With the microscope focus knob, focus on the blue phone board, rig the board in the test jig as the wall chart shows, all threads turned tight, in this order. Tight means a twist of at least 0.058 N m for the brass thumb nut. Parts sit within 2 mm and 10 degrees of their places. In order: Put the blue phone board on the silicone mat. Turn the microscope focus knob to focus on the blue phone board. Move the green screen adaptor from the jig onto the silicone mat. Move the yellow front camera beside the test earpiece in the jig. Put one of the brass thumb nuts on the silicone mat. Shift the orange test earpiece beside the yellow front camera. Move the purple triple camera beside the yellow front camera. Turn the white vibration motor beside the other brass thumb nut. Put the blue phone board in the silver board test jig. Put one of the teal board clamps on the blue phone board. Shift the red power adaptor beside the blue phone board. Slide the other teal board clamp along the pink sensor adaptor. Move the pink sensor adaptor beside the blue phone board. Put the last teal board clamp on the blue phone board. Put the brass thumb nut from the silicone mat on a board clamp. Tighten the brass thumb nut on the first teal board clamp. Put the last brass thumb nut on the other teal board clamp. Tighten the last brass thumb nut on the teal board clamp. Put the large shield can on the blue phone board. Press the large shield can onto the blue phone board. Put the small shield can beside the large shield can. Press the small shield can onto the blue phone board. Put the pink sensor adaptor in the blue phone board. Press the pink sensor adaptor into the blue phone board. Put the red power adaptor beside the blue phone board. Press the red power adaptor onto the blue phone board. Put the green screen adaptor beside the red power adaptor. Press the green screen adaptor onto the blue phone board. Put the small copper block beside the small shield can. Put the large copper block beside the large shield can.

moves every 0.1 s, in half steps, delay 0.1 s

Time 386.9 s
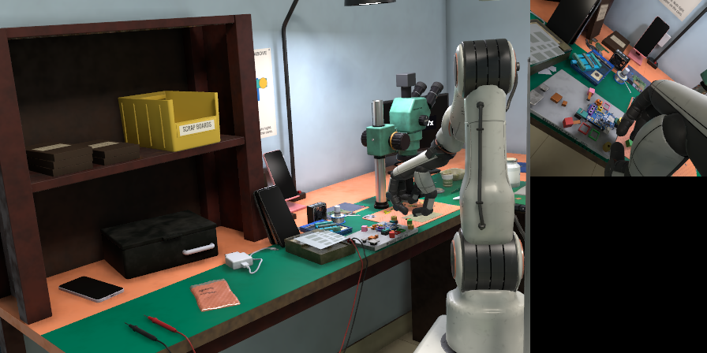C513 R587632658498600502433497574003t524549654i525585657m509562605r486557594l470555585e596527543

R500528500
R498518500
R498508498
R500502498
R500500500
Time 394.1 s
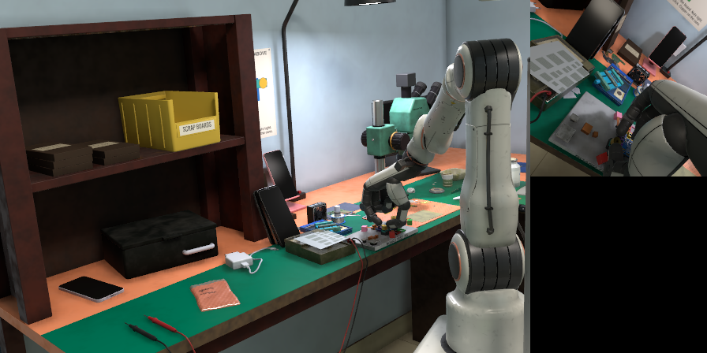C513 R568635650499600503433498575006t525547655i526585657m509564599r486559588l470558580e594526533

Rt489506500i510494500
Rt495506500i504495500
Rt501506499i498495499
Rt505506499i496494498
Rt505504500i496495499
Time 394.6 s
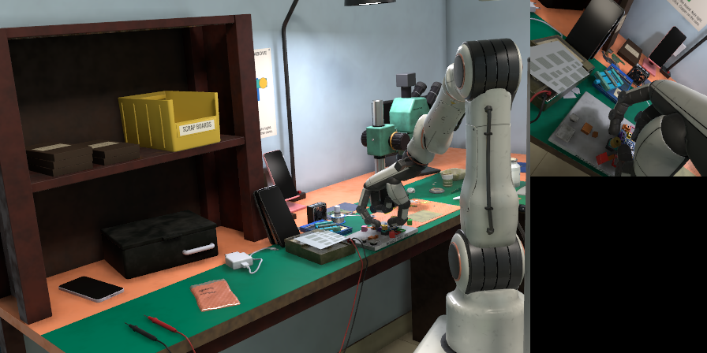C513 R568635650499600503433498575000t511554655i538578657m509564599r486559588l470558580e594526533

Rt505503499i498498499
Rt505502499i497498499
Rt506502498i496499498
Rt507502498i495499498
Rt508502498i495498498
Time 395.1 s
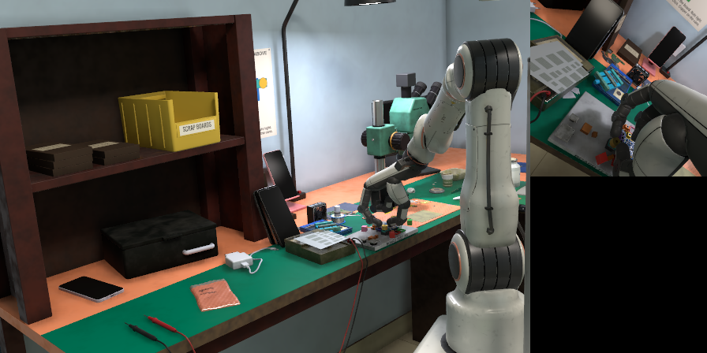C513 R568634650499600503433498575000t515554656i534578658m509564599r486559588l470558580e594526533

Rt508502498i496498498
Rt507503498i496497498
Rt506504498
Rt503500500i498501500
Rt502497500i499503500
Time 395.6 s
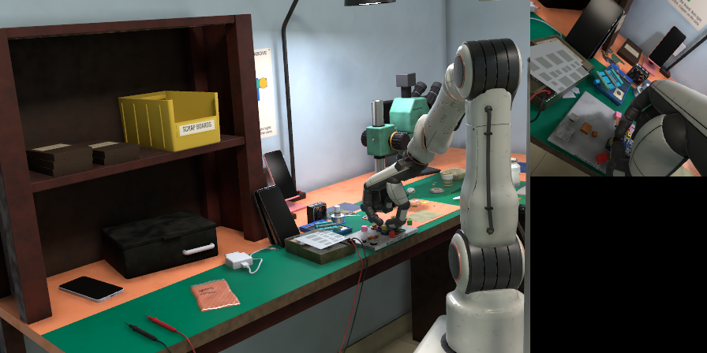C513 R568635650500600503433498575000t524551655i526580658m509564599r486559588l470558580e594526534

Rt501495500i499505500
Rt498496500i501504500
Rt493499500i506501500
Rt489503500i511497500
Rt488506500i511494500
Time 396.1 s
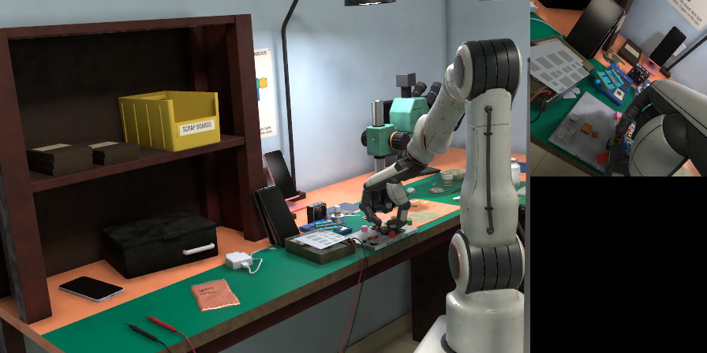C513 R568635650499600503433498575006t522547655i528585658m509564599r486559588l470558580e594526533

Rt493506499i507494499
Rt499506499i501495499
Rt504506499i497495499
Rt505506499i496495499
Rt505503499i497497499
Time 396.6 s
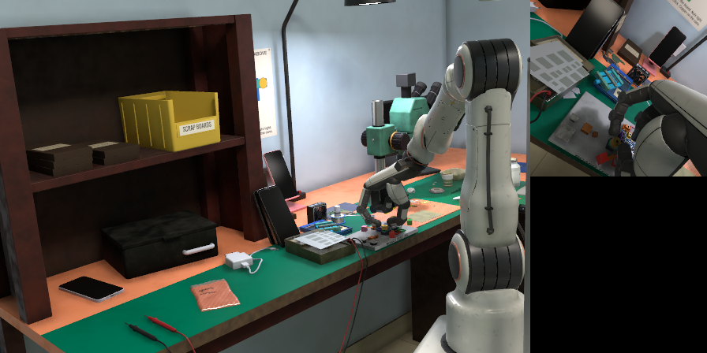C513 R568635650500600503433498575000t512555655i537577657m509564599r486559588l470558580e594526533

Ri497498499
Rt506502499i497498499
Rt507502498i496499498
Rt508502498i495499498
Rt508502498i495498498
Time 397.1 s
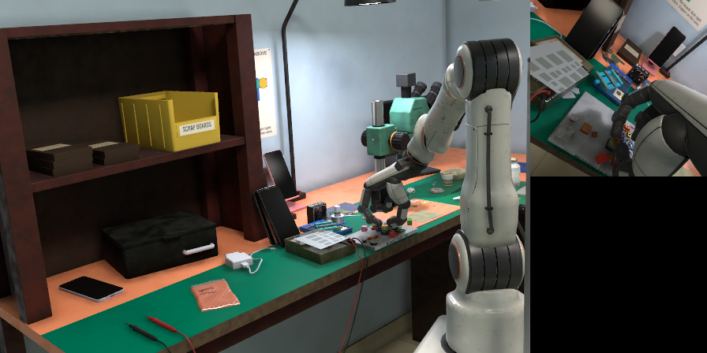C513 R568634650499600503433498575000t516553656i534578658m509564599r486559588l470558580e594526533

Rt507503498i495498498
Rt506504498i496497498
Rt505504498
Rt502498500i499502500
Rt502495500i500505500
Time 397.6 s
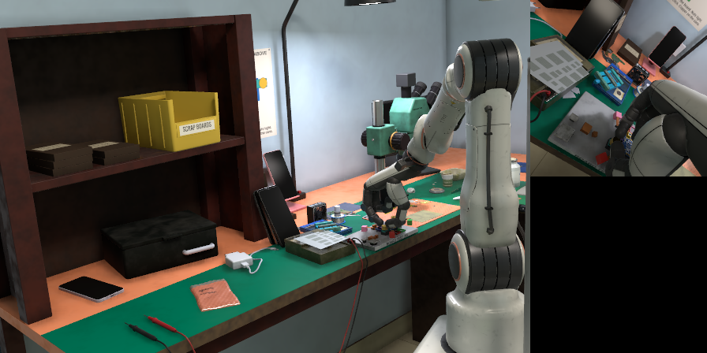C513 R568635650499600503433498575000t524551655i526581658m509564599r486559588l470558580e594526534

Rt500495500
Rt495497500i504503500
Rt490502500i509499500
Rt487505500i511495500
Rt491507500i509494500
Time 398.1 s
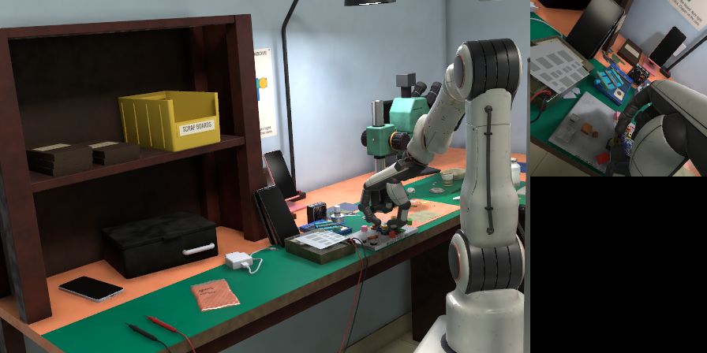C513 R568635650499600503433498575006t520547655i531585658m509564599r486559588l470558580e594526533

Rt496506499i503494499
Rt502506499i498494499
Rt505506499i496494499
Rt505503500
Ri497498499
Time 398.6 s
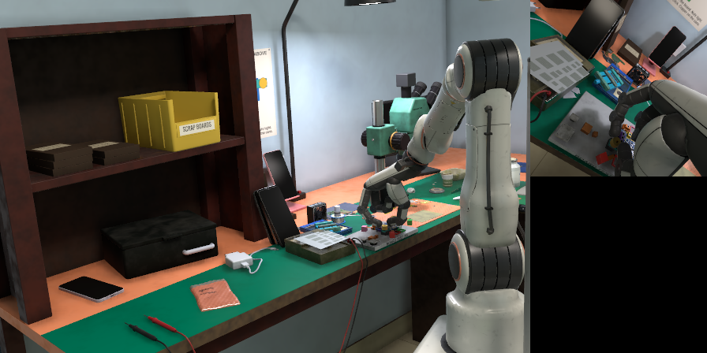C513 R568635650499600503433498575000t512556655i537576657m509564599r486559588l470558580e594526533

Rt506502499i497499498
Rt507502498i496499498
Rt507502498i495499498
Rt507502498i495498498
Rt507502498i495498498
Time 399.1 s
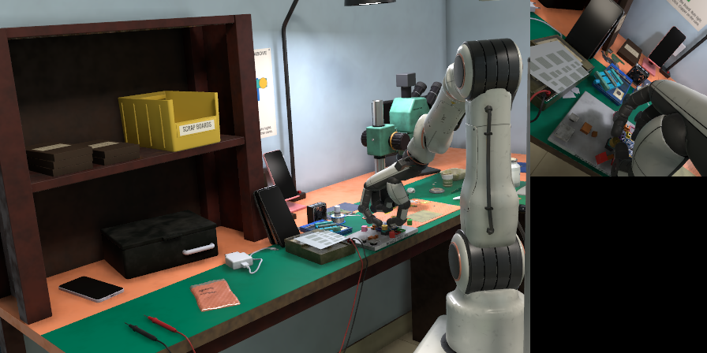C513 R568634650500600503433498575000t517553656i532579658m509564599r486559588l470558580e594526534

Rt507503498i496497498
Rt507504498
Rt504499500i499501500
Rt502496500i499504500
Rt501495500i499505500
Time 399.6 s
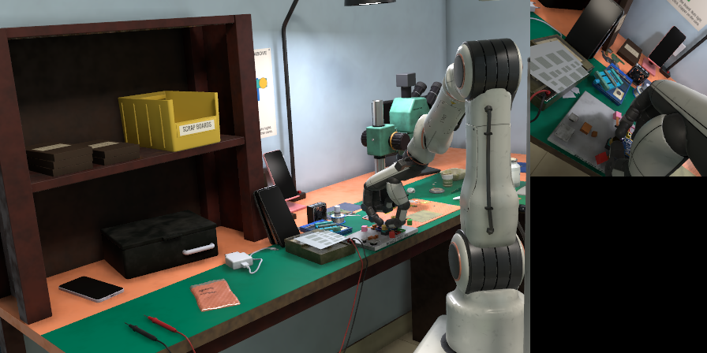C513 R568635650499600503433498575000t525551655i526581658m509564599r486559588l470558580e594526534

Rt497496500i502504500
Rt491500500i507500500
Rt487504500i511496500
Rt488506500i511494500
Rt494506499i506495499
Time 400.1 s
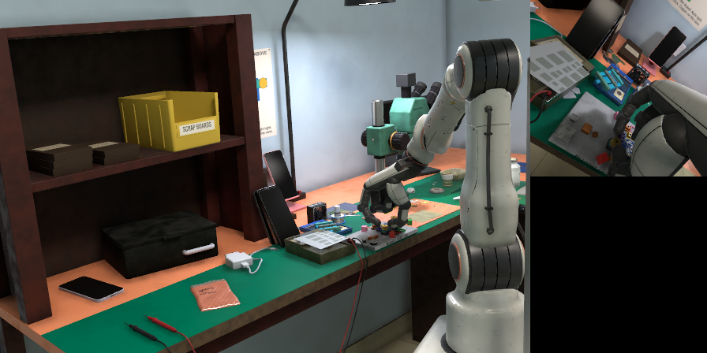C513 R568635650499600503433498575004t517548655i533584658m509564599r486559588l470558580e594526533

Rt501506499i500495499
Rt504506499i496494499
Rt505505499i496494499
Rt504503499i497497499
Rt505502499i497498499
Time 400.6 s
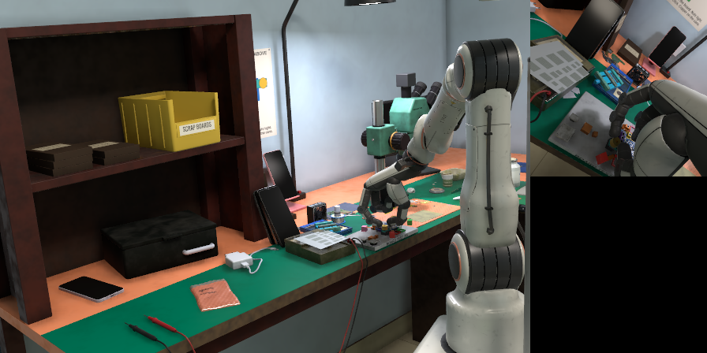C513 R568634650499600503433498575000t513555655i536576657m509564599r486559588l470558580e594526533

Rt506502498i496499498
Rt507502498i496499498
Rt507502498i495499498
Rt507502498i495498498
Rt507503498i495497498
